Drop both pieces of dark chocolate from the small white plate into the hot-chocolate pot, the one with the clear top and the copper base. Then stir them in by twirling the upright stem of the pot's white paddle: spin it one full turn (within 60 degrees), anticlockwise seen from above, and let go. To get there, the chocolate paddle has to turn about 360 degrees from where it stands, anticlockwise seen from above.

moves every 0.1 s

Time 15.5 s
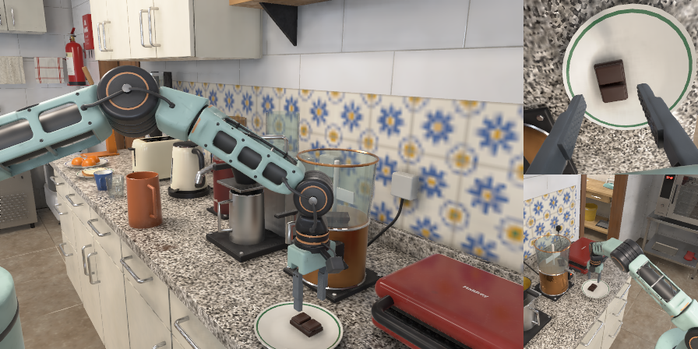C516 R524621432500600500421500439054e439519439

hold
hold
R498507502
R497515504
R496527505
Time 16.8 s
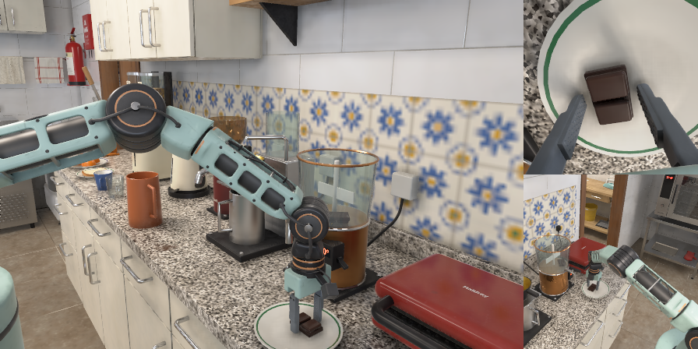C516 R523634433500600500420500440054e441526441

hold
hold
R500499500500500500494
hold
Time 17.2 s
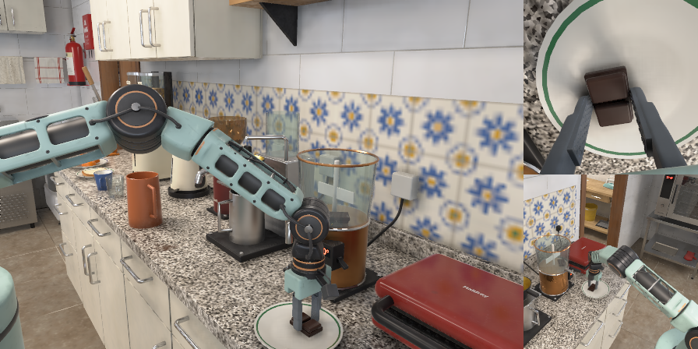C516 R523634433500600500420500440039e441527441

hold
R500487500500500498500
R500473501501502496500
R501454501502507494500
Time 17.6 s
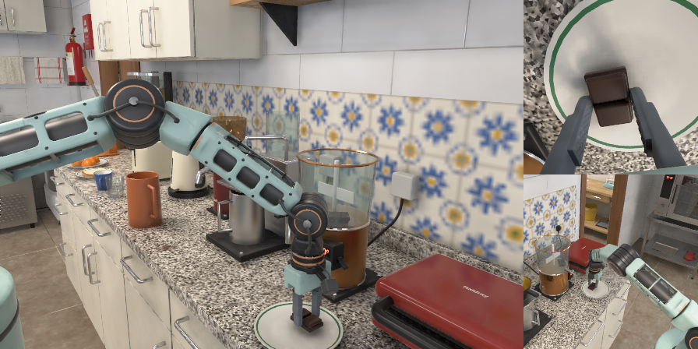C516 R523630433502600501420502440038e440524441

R501440501504513492500
R502430502505518491500
R502425504506521491500
R503423507507523491500
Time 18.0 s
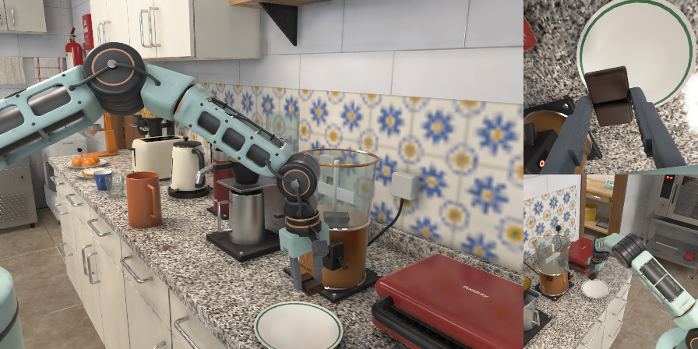C516 R524609434513599505411514457038e433509442

R505423510508523491500
R507424513509523491500
R509424517510522491500
R512426523510522491500
